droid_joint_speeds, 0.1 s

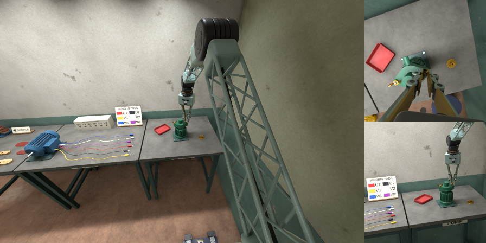R joints -4 48 80 0 52 30, 941 67 187, 0 0 -100, -43 -90 0, 15. Torso joints 157. Camera 67 200 803, 81 -9 -58, -11 -99 0

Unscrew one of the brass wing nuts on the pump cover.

[0.00, 0.00, 0.00, 0.00, 0.00, -1.39, 1.00, 0.000]
